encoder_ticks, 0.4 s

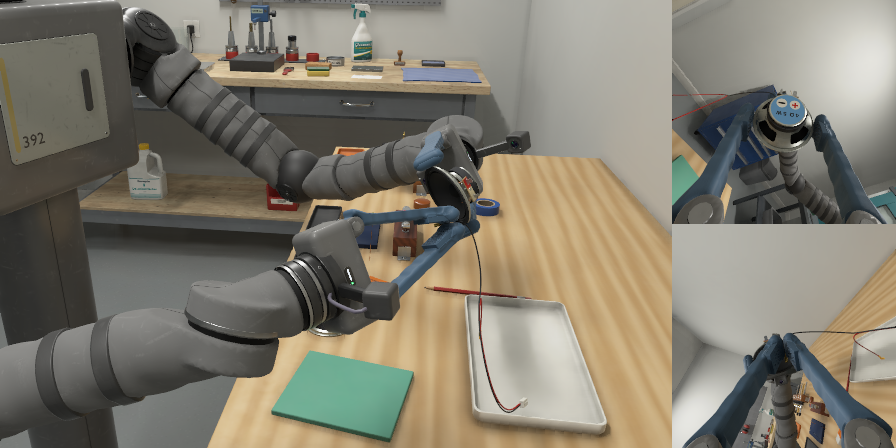R joints 45 28 -36 83 -66 39 -16, 702 -42 263, 47 87 14, 44 -9 -89, 1. L joints 46 17 -19 75 -93 74 -26, 681 33 269, 24 -97 6, -52 -8 85, 75. Camera 863 -628 516, -40 83 -39, 90 44 1
2560,2369,1635,2997,1302,2487,1865,1,2566,2238,1837,2905,993,2893,1754,75

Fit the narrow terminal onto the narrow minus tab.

2552,2204,1739,2871,1367,2506,1688,0,2558,2232,1841,2916,990,2877,1769,66
